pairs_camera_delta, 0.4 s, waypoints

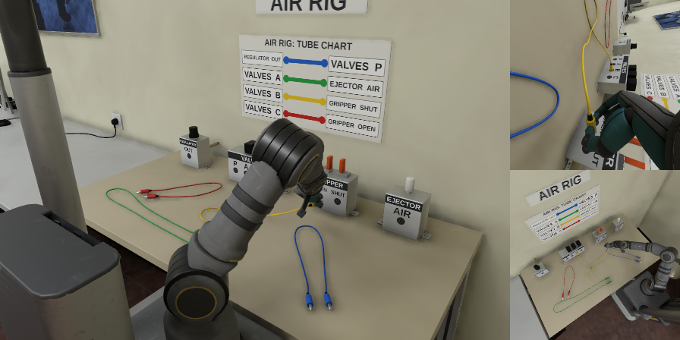R 171 94 1112, 57 55 61, -54 -31 79, 4, tips 15 26 92, 16 47 93, 6 38 52. Base. Camera 602, -3 -92 -40

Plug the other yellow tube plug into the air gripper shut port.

position x=+43 y=+15 z=+27 rotation rx=+0.7 ry=-17.2 rz=-7.4 grip=-4 thumb thumb_x=+3 thumb_y=+24 thumb_z=-16 index index_x=+5 index_y=-22 index_z=-18 middle middle_x=+0 middle_y=+0 middle_z=+0 | base forward=+0 left=+0 turn_left=+0.0
